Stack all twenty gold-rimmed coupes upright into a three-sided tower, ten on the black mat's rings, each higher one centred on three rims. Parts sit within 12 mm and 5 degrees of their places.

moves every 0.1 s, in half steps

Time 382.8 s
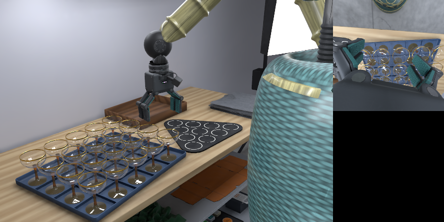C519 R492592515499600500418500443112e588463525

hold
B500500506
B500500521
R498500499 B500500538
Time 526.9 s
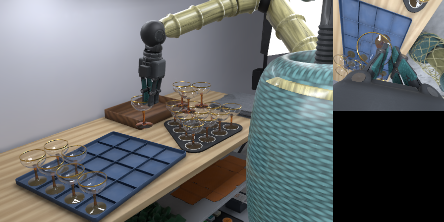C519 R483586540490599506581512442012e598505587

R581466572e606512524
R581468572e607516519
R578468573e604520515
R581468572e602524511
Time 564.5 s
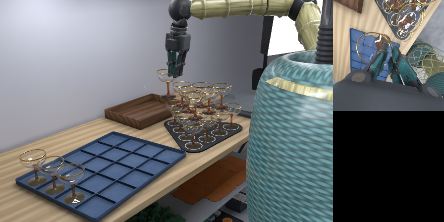C519 R508569576489599507581513442012e630515595

R554470597503500500500e567522503
R554470597e562524502
R552470596e556522501
R552468596e552522500
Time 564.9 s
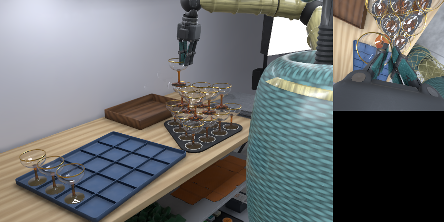C519 R520562596489599507581513442012e644520595

R552470596e547522499
R552476593e542522500
R547494582
R537512565
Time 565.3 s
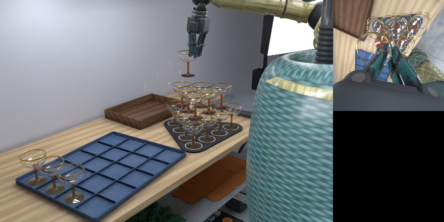C519 R530559615489599507581513442012e653525595

R521526539
R507528517
R500518503
hold
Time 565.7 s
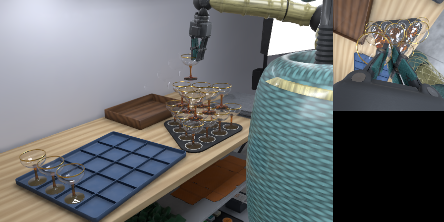C519 R532564619490599508581513442012e655528596

hold
R500510500
R500524497
R500530497499500502500
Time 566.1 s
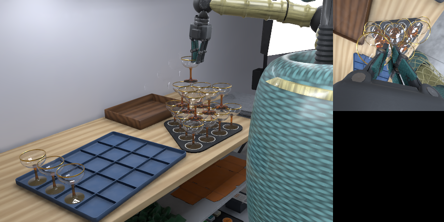C519 R532567619490599508581513442012e656528596

R500528497
R501522498e504516505
R500516497
hold
